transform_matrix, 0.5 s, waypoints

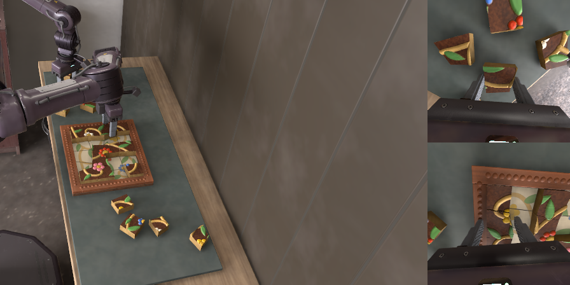R 459 104 56, -1 0 -100, 10 -100 0, 60. L 370 365 45, 0 0 -100, -86 -51 0, 55. Base. Camera 96 -1156 1245, 40 63 -67, 91 -38 18
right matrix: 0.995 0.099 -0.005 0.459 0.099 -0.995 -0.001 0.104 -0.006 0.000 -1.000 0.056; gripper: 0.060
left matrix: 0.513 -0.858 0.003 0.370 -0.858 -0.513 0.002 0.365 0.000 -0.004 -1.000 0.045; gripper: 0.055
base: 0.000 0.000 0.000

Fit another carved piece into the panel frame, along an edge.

right matrix: 0.986 0.168 -0.003 0.455 0.168 -0.986 -0.003 0.058 -0.003 0.003 -1.000 0.079; gripper: 0.069
left matrix: 0.580 -0.815 0.001 0.367 -0.815 -0.580 0.000 0.330 0.001 0.000 -1.000 0.093; gripper: 0.045
